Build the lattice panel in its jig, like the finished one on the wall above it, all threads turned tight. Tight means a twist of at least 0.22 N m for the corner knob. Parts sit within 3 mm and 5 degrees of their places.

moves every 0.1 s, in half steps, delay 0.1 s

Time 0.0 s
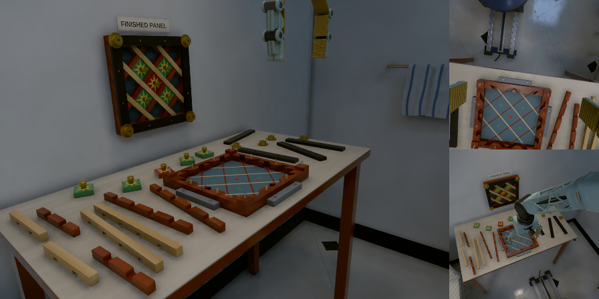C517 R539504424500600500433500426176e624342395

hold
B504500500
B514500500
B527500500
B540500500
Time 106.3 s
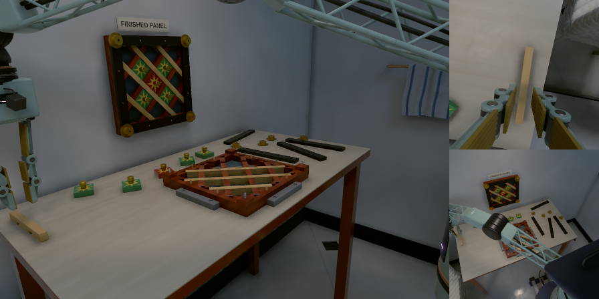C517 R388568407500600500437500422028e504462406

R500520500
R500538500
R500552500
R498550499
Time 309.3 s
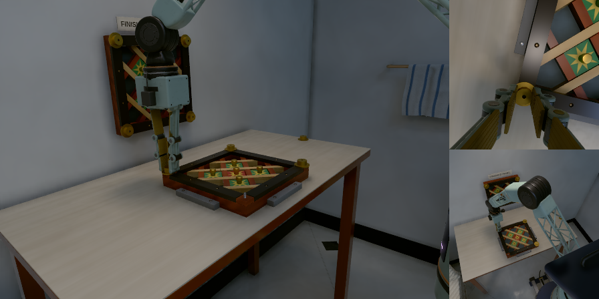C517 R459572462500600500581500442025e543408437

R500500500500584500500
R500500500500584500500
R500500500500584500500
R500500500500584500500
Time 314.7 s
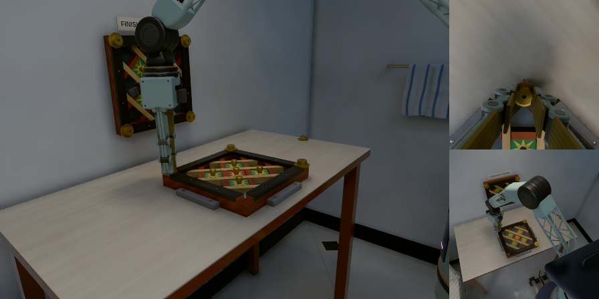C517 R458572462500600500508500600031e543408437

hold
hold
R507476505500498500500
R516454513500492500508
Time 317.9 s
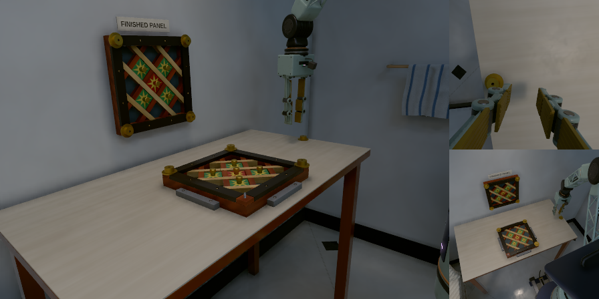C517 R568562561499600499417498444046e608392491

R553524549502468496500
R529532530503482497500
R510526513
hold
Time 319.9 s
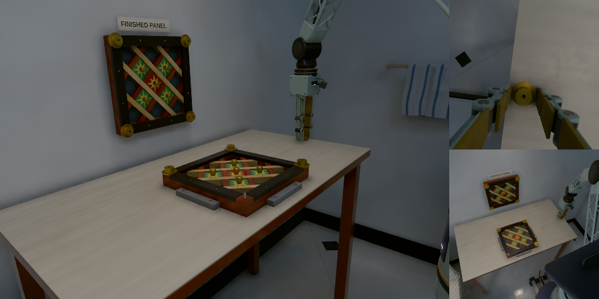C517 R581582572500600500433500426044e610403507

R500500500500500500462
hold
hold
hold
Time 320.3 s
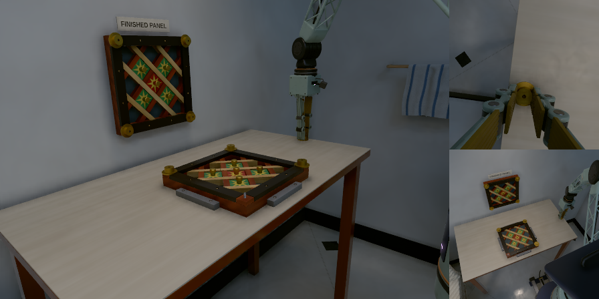C517 R581582572500600500433500426025e610403507

hold
R500474500
R500446500
R498414495
R493408486500496500500
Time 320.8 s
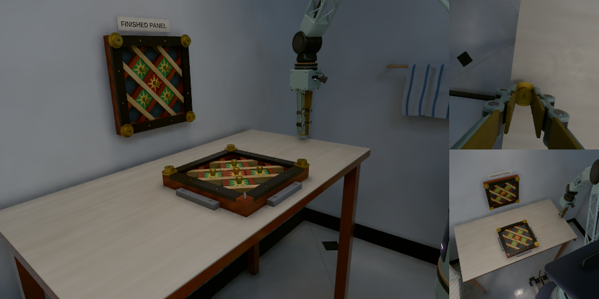C517 R581574572500600500433500426025e611400504

R477422457500490500500
R461452429498484499500
R450482409498480499500
R450494404498478499500
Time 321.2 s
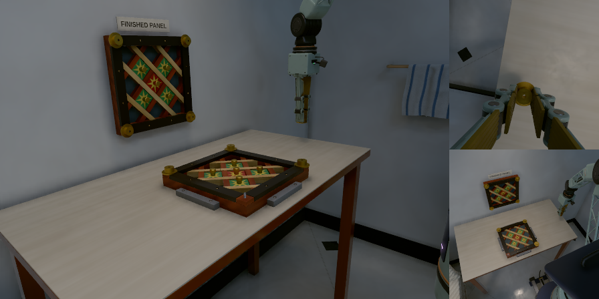C517 R576561562500600501439501420025e613390491

R449500402497476501500
R449502402496476500500
R449502402496478500500
R448502404496478500500
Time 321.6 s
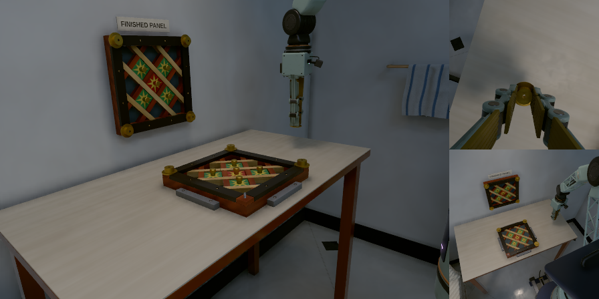C517 R565561541501600502454502411025e607385479

R449500402495476502500
R449500402495476502500
R449500402497478503500
R447500401497478501500
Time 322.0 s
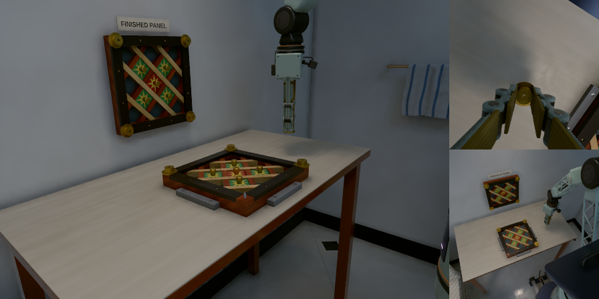C517 R554561521501600502469502405025e601382468

R449500402496478500500
R447502401495476502500
R449502402495476502500
R449502402495478502500
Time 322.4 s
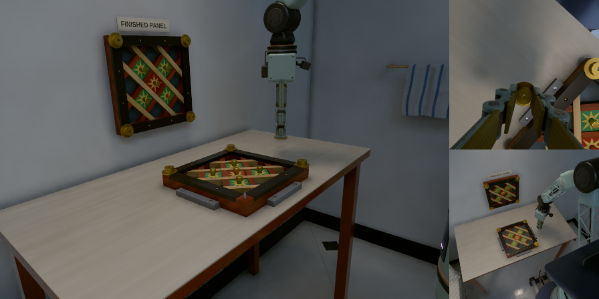C517 R545561503501600502483502402025e595379457

R448500404495478502500
R447500401495478502500
R448500399495478502500
R447502401496476500500
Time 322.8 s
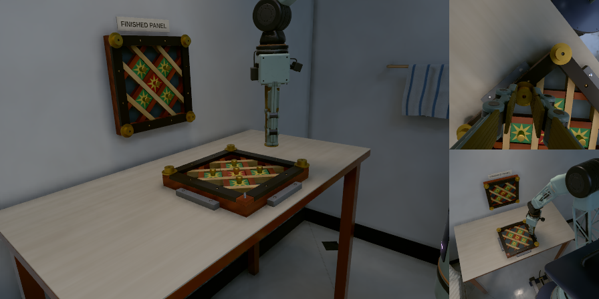C517 R534560483501600502499502400025e589378446

R449502402496476500500
R449502402495478502500
R449500402497478503500
R447500401497478503500
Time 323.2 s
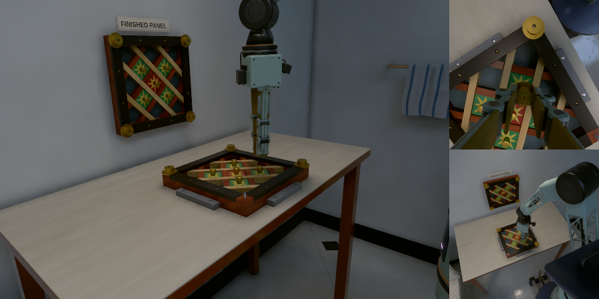C517 R522561460501600502517502401025e583378435

R447502401495476502500
R447502401495476502500
R447500401495478502500
R447500401496478500500
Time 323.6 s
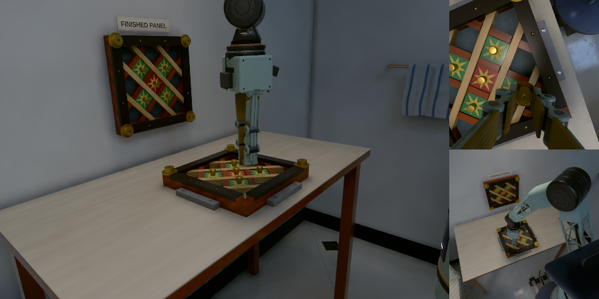C517 R511561439501600502533502406025e578379424

R448508404496478500500
R451516411495478502500
R466528437495484502500
R480534465
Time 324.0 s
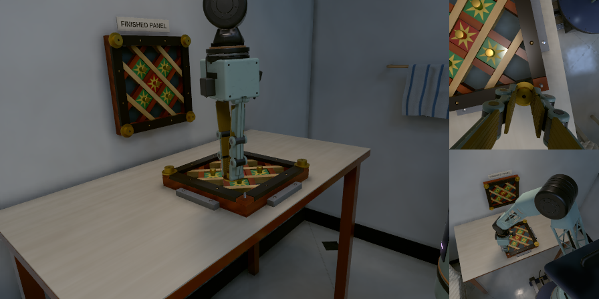C517 R501562421501600502547501412025e571382413

R490528487497498503500
hold
R500500500
hold
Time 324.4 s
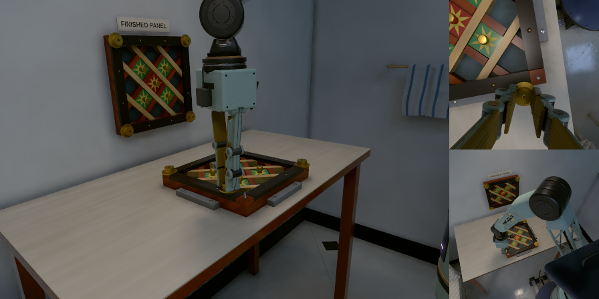C517 R499567418500600500549500413025e566385412

R503500499
R516500498
R530500496
R539500495
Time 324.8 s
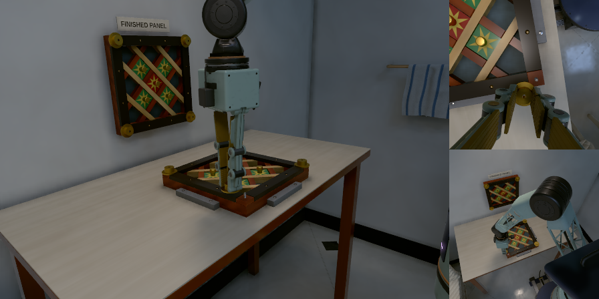C517 R501567417500600500549500413025e567385412

R539502495
R528504497
R513508499
R506510501
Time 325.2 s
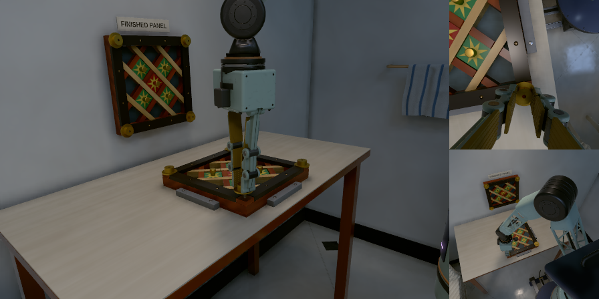C517 R508567417499600501549501413025e571382411

R502514501
R500518500
R500518500
R501512498
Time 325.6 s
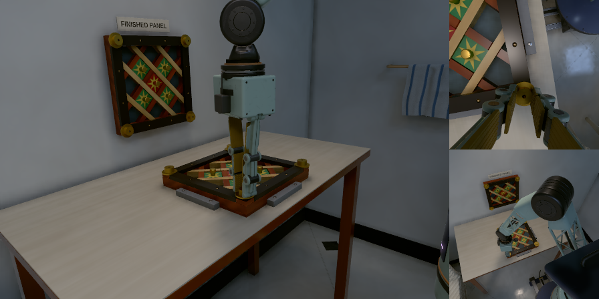C517 R509571417500600500549500413025e568384411

R500504500
hold
hold
R500504500500534500500
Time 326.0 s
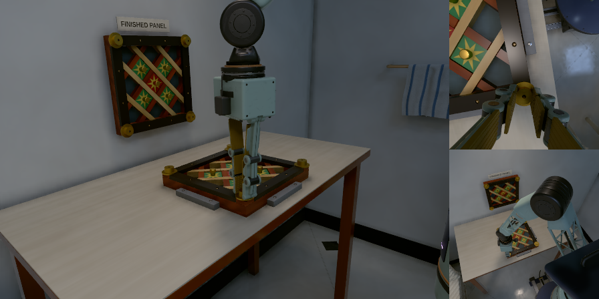C517 R509571417500600500549500413025e567384412

R500504500500568500500
R500504500500584500500
R500504500500584500500
R500504500500586500500
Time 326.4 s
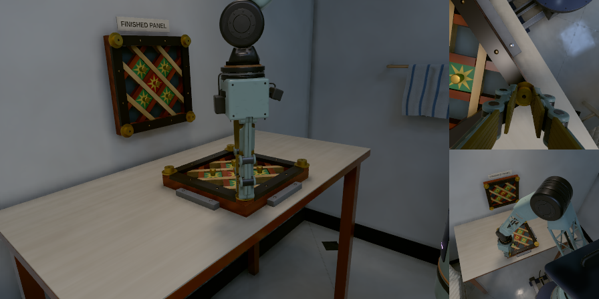C517 R509571417500600500513500401025e567384412

R500504500500586500500
R500504500500586500500
R500504500500586500500
R500504500500586500500
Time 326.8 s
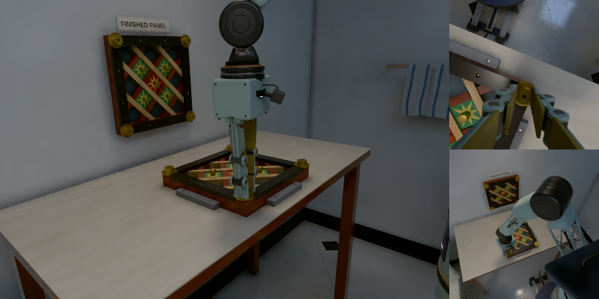C517 R509571417500600500447500416025e567384412

R500504500500586500500
R500504500500586500500
R500504500500586500500
R500504500500586500500
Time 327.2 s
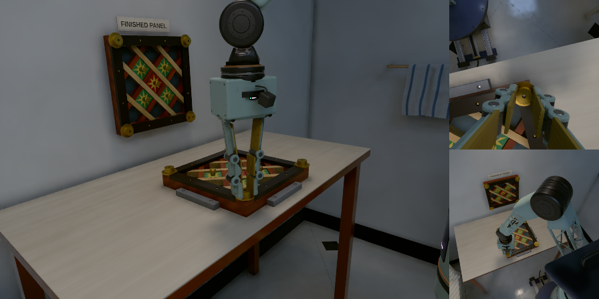C517 R509571417500600500411500455025e567384412

R500504500500584500500
R500504500500586500500
R500504500500586500500
R500504500500586500500
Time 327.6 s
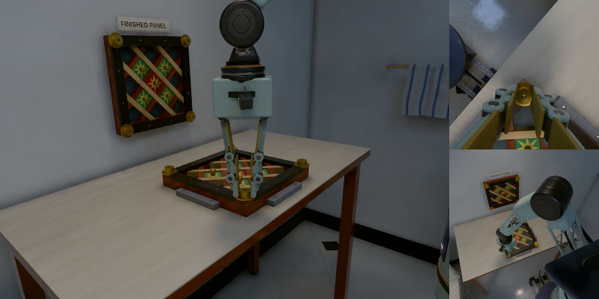C517 R509571417500600500403500523025e567384412

R500504500500586500500
R500502500500586500500
R500502500500586500500
R500502500500586500500
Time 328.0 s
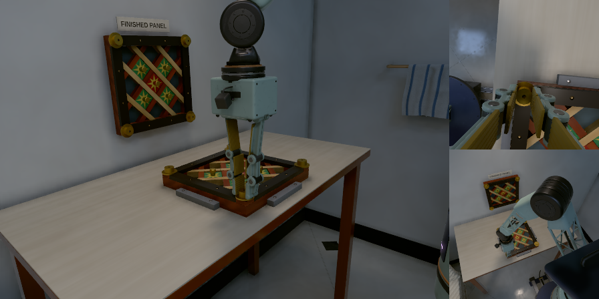C517 R509571417500600500434500575025e567384412

R500502500500582500500
R500502500500568500500
R500502500500550500500
R500502500500528500500
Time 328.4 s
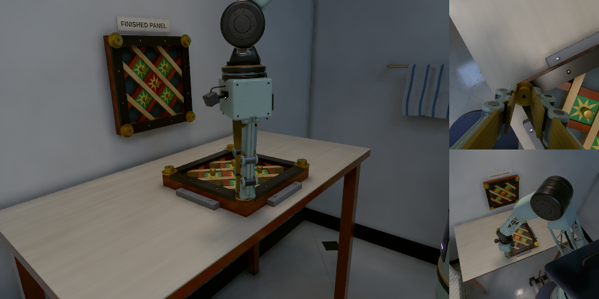C517 R509571417500600500481500598025e568384412

R500504500500512500511
hold
hold
hold
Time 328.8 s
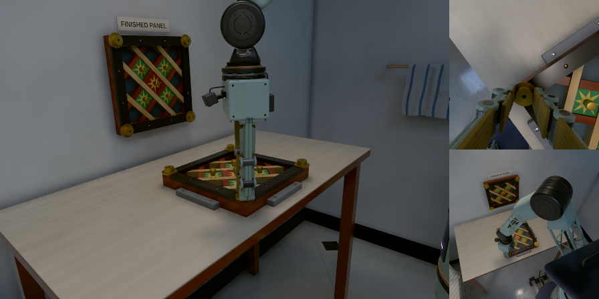C517 R509572417500600500490500599036e567384412

R498500499500496500500
R498500499500484500500
R498498499500468500500
R500498500500444500500
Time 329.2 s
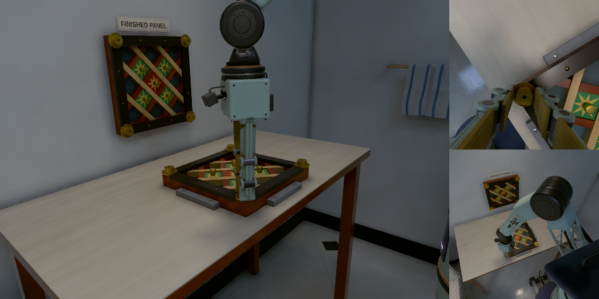C517 R509571417500600500482500598036e567385412

R500498500500424500500
R500500500500416500500
R500500500500416500500
R500500500500414500500
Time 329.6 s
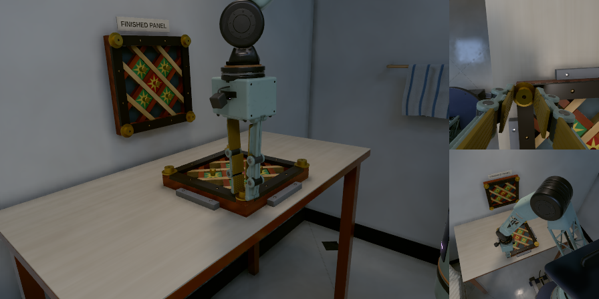C517 R509571417500600500434500575036e567384412

R500500500500414500500
R500500500500414500500
R500500500500416500500
R500500500500416500500
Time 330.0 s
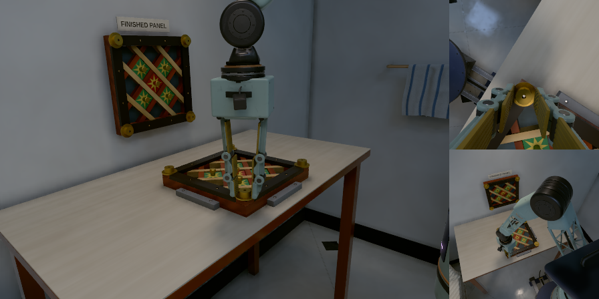C517 R509571417500600500402500522036e567384412

R500500500500416500500
R500500500500414500500
R500500500500414500500
R500500500500414500500
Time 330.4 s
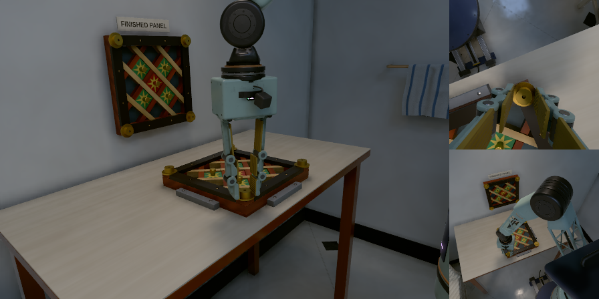C517 R509571417500600500408500461036e567384412

R500500500500416500500
R500500500500416500500
R500500500500414500500
R500500500500414500500
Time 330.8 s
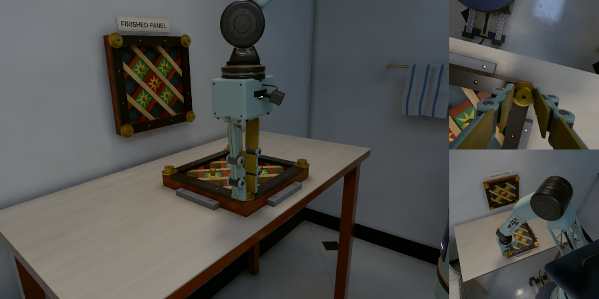C517 R509571417500600500448500415036e567384412

R500500500500416500500
R500500500500416500500
R500500500500416500500
R500500500500414500500
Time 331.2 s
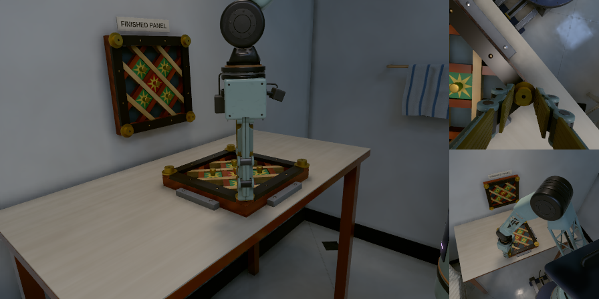C517 R509571417500600500507500400036e568384412

R500500500500414500500
R500500500500416500500
R500500500500416500500
R500500500500414500500
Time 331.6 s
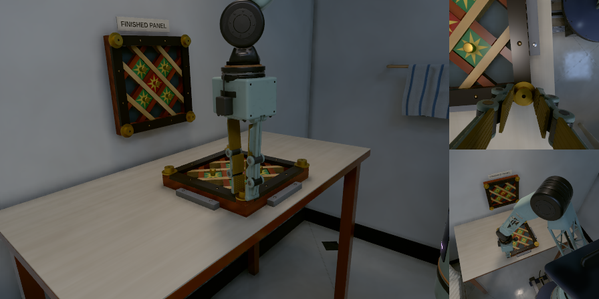C517 R509571417500600500564500423036e567384412

R500500500500414500500
R500500500500416500500
R500500500500416500500
R500500500500414500500
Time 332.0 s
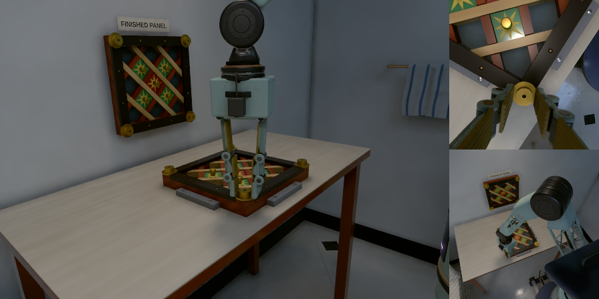C517 R509571417500600500597500475036e567384412

R500500500500414500500
R500500500500416500500
R500500500500416500500
R500500500500414500500
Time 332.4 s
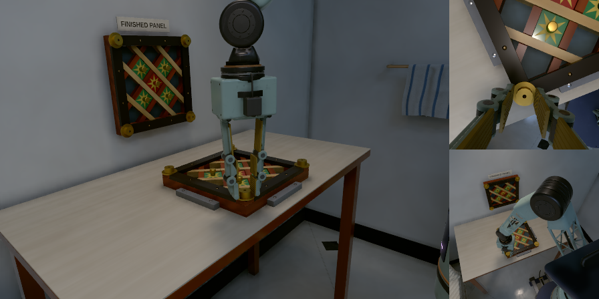C517 R509571417500600500593500537036e567384412

R500500500500424500500
R500500500500446500500
R500500500500468500464
R500500500500486500500
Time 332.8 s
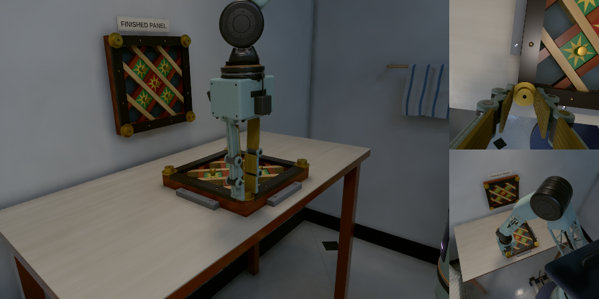C517 R509571417500600500567500574036e567384412

hold
hold
R500500500
hold
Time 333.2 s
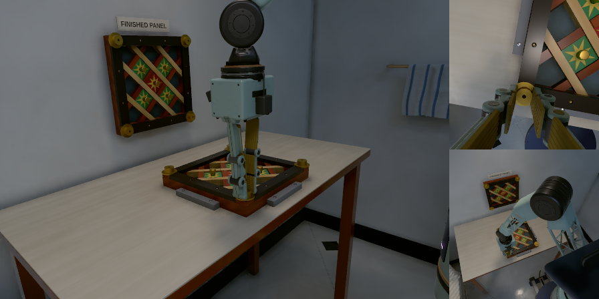C517 R509571417500600500563500578025e567384412

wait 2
R500500500500534500500
R500500500500568500500
R500500500500582500500
R500500500500582500500
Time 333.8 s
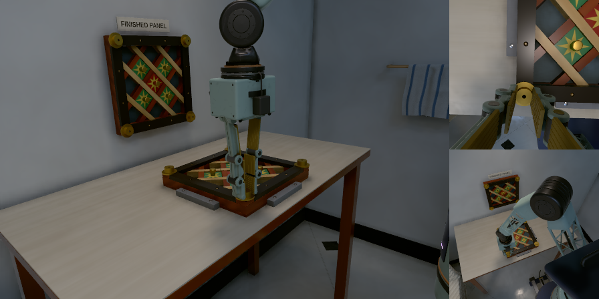C517 R509571417500600500574500567025e567384412

R500500500500584500500
R500500500500584500500
R500500500500582500500
R500500500500582500500
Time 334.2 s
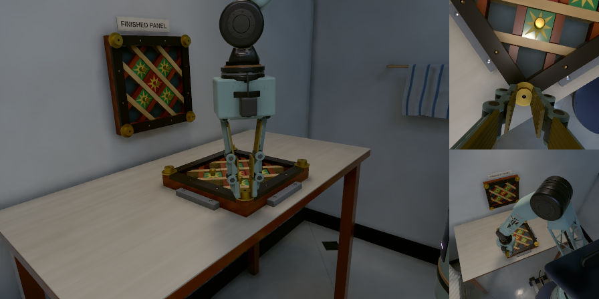C517 R509571417500600500600500505025e567384412

R500500500500584500500
R500500500500584500500
R500500500500582500500
R500500500500582500500
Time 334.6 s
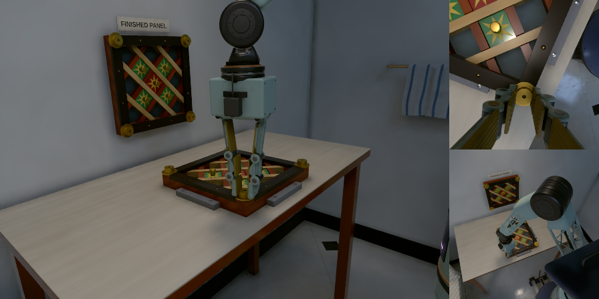C517 R509571417500600500585500447025e567384412

R500500500500582500500
R500500500500584500500
R500500500500584500500
R500500500500582500500
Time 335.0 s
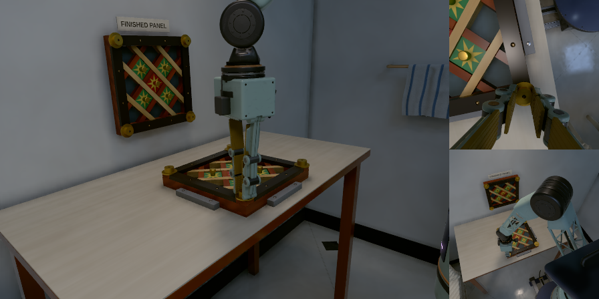C517 R509571417500600500547500412025e567384412

R500500500500582500500
R500500500500582500500
R500500500500582500500
R500500500500584500500
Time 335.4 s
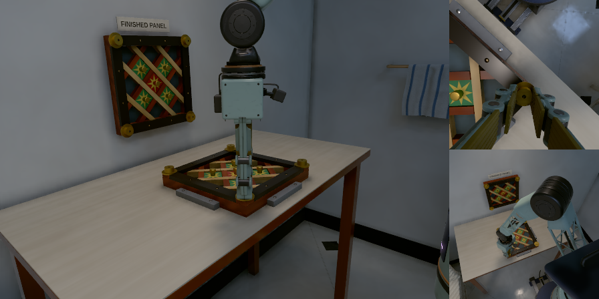C517 R509571417500600500481500402025e567384412

R500500500500584500500
R500500500500582500500
R500500500500582500500
R500500500500584500500
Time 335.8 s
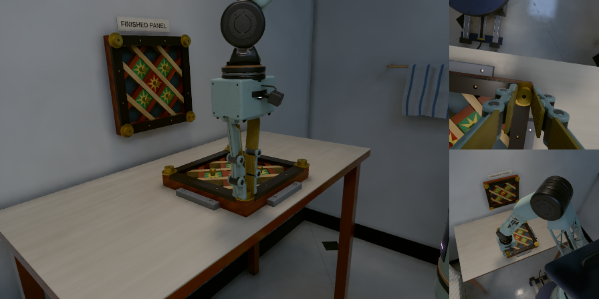C517 R509571417500600500428500430025e568384412

R500500500500584500500
R500500500500582500500
R500500500500582500500
R500500500500582500500
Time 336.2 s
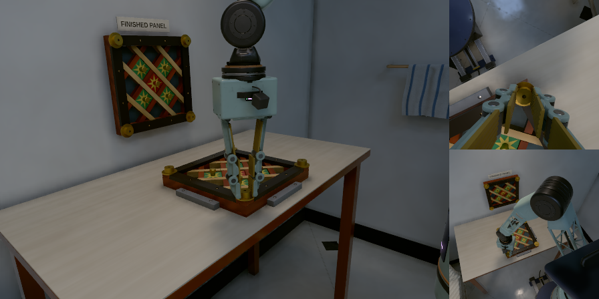C517 R509571417500600500401500484025e567384412

R500500500500584500500
R500500500500584500500
R500500500500582500500
R500500500500582500500
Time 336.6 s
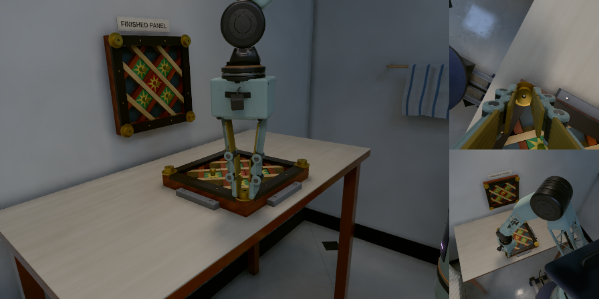C517 R509571417500600500407500536025e567384411

R500500500500584500500
R500500500500584500500
R500500500500582500500
R500500500500568500500
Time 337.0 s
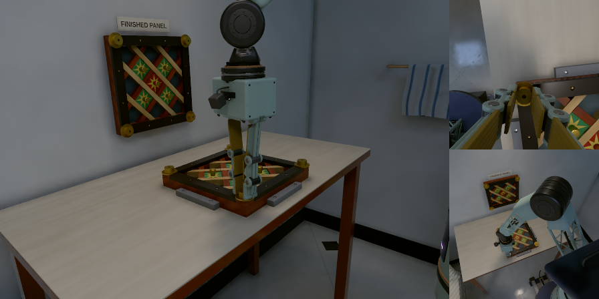C517 R509571417500600500451500587025e567384411

R500500500500552500500
R500500500500532500500
R500500500500514500511
hold
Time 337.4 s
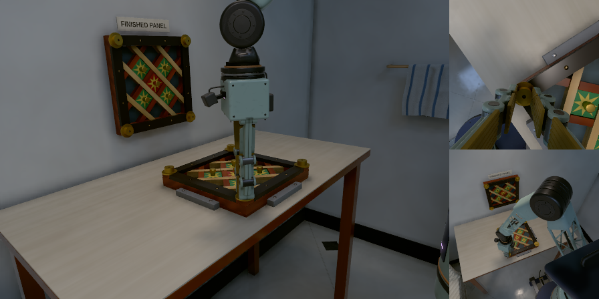C517 R509571417500600500487500599025e567385411

hold
hold
hold
hold
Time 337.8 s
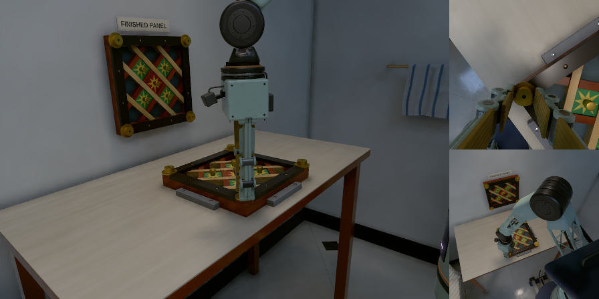C517 R509571417500600500490500599036e567385411

R500500500500498500500
R500500500500486500500
R500500500500470500500
R500500500500448500500
R500500500500428500500
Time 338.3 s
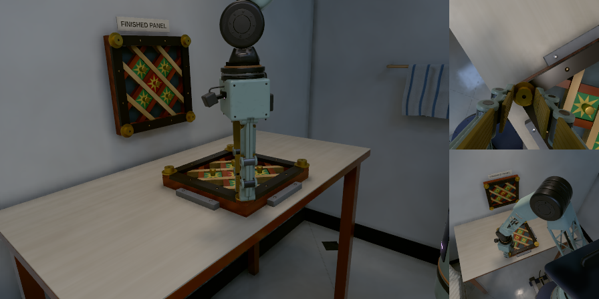C517 R509571417500600500479500598036e567385411

R500500500500418500500
R500500500500416500500
R500500500498416499500
R500500500498414499500
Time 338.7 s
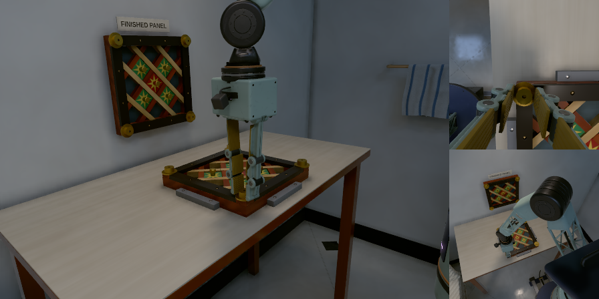C517 R509571417500600501436500577036e567384411

R500500500500414500500
R500500500500416500500
R500500500500416500500
R500500500500414500500
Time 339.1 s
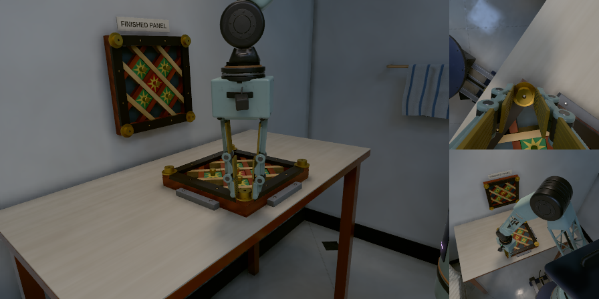C517 R509571417500600500403500525036e567384412

R500500500500414500500
R500500500500416500500
R500500500500416500500
R500500500500414500500
